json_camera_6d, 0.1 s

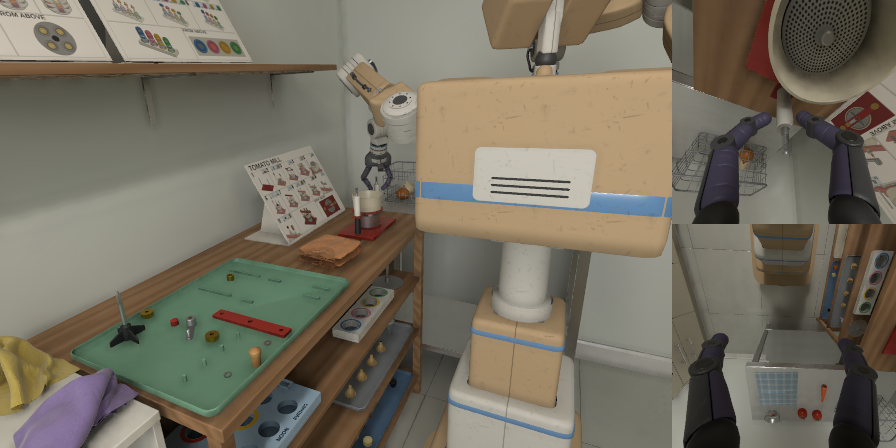R 517 -200 1077, 5 94 32, -88 -11 46, 126, tips 0 -74 146, 0 74 147. L 150 -136 1539, 2 79 61, -100 6 -4, 28, tips 0 22 146, 0 -22 147. Base. Camera 518, -5 -94 -33
{"right": {"position": [0.517, -0.200, 1.077], "rotation": [-0.466, 0.310, -0.829, -0.883, -0.108, 0.456], "gripper": 0.126, "thumb": [0.000, -0.074, 0.146], "index": [0.000, 0.074, 0.147]}, "left": {"position": [0.150, -0.136, 1.539], "rotation": [0.068, 0.608, -0.791, -0.997, 0.059, -0.040], "gripper": 0.028, "thumb": [0.000, 0.022, 0.146], "index": [0.000, -0.022, 0.147]}, "base": [0.000, 0.000, 0.000]}

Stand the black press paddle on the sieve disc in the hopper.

{"right": {"position": [0.517, -0.200, 1.077], "rotation": [-0.466, 0.310, -0.828, -0.883, -0.108, 0.456], "gripper": 0.126, "thumb": [0.000, -0.074, 0.146], "index": [0.000, 0.074, 0.147]}, "left": {"position": [0.150, -0.143, 1.536], "rotation": [0.067, 0.608, -0.791, -0.997, 0.059, -0.040], "gripper": 0.028, "thumb": [0.000, 0.023, 0.146], "index": [0.000, -0.022, 0.147]}, "base": [0.000, 0.000, 0.000]}
